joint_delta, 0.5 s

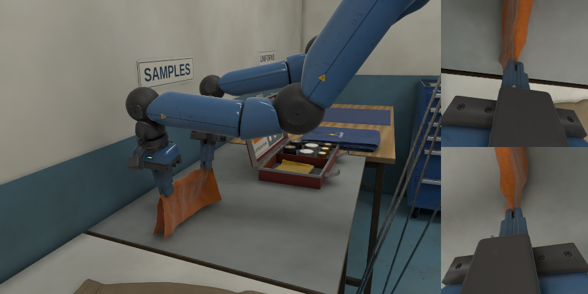R joints -31 47 33 13 -75 -69, 584 144 124, -3 24 -97, 99 13 0, 3. L joints 20 24 73 14 -100 -101, 558 337 125, 3 -24 -97, -99 -13 0, 2. Torso joints 789. Base. Camera 0 891 457, 56 -78 -28, -82 -57 -3

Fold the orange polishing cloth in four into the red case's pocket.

R500508475501515496499 L500500491499509498499 T508 B500500500
